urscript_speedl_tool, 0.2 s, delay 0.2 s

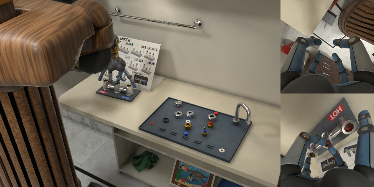R -210 992 1676, 0 100 0, 43 0 90, 14, tips 0 -17 162, 125 0 173, 0 17 163, -121 0 174. L -534 791 1472, 0 100 0, 77 0 -63, 60, tips 0 40 179, 39 0 179, 0 -40 179, -40 0 179. Base. Camera 1067, -3 54 84, 100 6 0

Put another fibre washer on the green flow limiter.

speedl(in_tool([0.000, 0.000, 0.000, 0.00, 0.00, 0.00]), a=5) # right
rq_move(230) # right
set_thumb([0.000, -0.011, 0.000]) # right
set_index([0.000, 0.000, 0.000]) # right
set_middle([-0.001, 0.012, 0.000]) # right
set_ring([0.000, 0.000, 0.000]) # right
speedl(in_tool([0.000, 0.000, 0.000, 0.00, 0.00, 0.00]), a=5) # left
rq_move(177) # left
set_thumb([0.000, 0.000, 0.000]) # left
set_index([0.000, 0.000, 0.000]) # left
set_middle([0.000, 0.000, 0.000]) # left
set_ring([0.000, 0.000, 0.000]) # left
set_base([0.000, 0.000, 0.00])
